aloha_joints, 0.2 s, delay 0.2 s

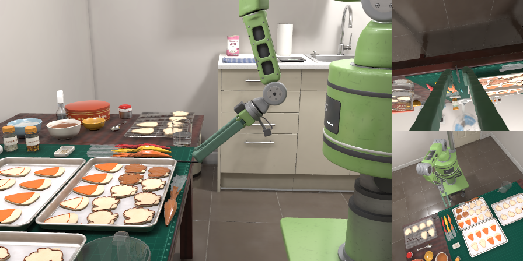R joints 34 73 127 -26 -66 -12, 576 -184 39, 76 -2 -66, 2 100 -1, 26. Torso joints 102. Camera 487 1159 517, 7 -96 -28, -100 -7 -1
[0.589, 1.267, 2.215, -0.456, -1.154, -0.203, 0.19, 0.102]

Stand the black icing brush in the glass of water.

[0.639, 1.413, 2.126, -0.530, -1.289, -0.239, 0.19, 0.102]
